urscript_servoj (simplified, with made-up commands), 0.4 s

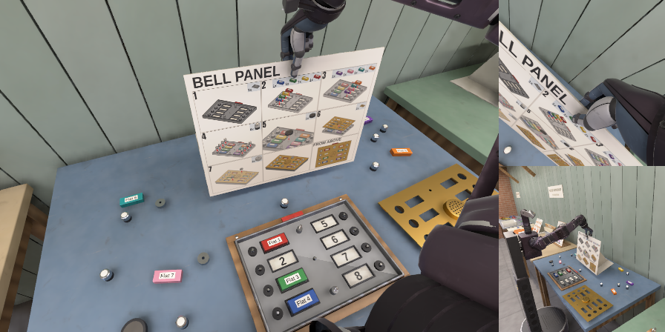R joints 135 57 -119 97 97 -73 35, 512 -274 332, -14 -1 -99, 99 2 -14, 0, tips 13 34 104, 19 45 105, 5 44 105, -8 35 48, -18 35 43. Torso joints 694. Base. Camera 124 -31 562, 61 -23 -76, -36 -93 0
servoj([2.3582, 1.0032, -2.0851, 1.6885, 1.6926, -1.2787, 0.6117])
rq_move(255)
set_thumb([0.013, 0.034, 0.104])
set_index([0.019, 0.045, 0.105])
set_middle([0.005, 0.044, 0.105])
set_ring([-0.008, 0.035, 0.048])
set_little([-0.018, 0.035, 0.043])
set_torso([0.694])
set_base([0.000, 0.000, 0.0000])

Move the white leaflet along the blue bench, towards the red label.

servoj([2.3501, 0.8822, -2.0664, 1.7912, 1.6863, -1.2556, 0.8310])
set_thumb([0.014, 0.056, 0.094])
set_index([0.017, 0.033, 0.100])
set_middle([0.005, 0.035, 0.100])
set_ring([-0.009, 0.036, 0.047])
set_base([0.000, 0.000, -0.0001])
